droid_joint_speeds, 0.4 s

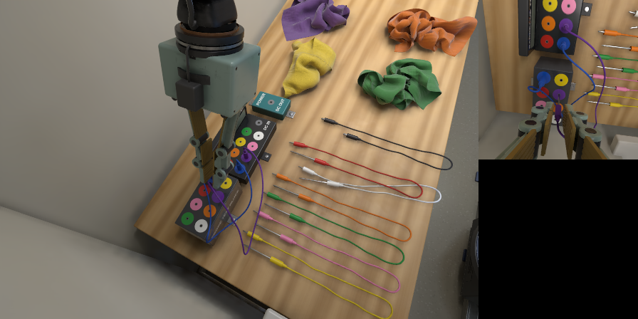R joints -16 63 53 -154 -60 94, 1034 416 170, 0 39 -92, -100 0 0, 17. Torso joints 183. Base. Camera 826 555 615, 34 -36 -87, -87 -47 -14

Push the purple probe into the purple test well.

[0.00, 0.00, 0.00, 0.00, 0.00, 0.00, 1.00, 0.000, 0.000, 0.000, 0.000]
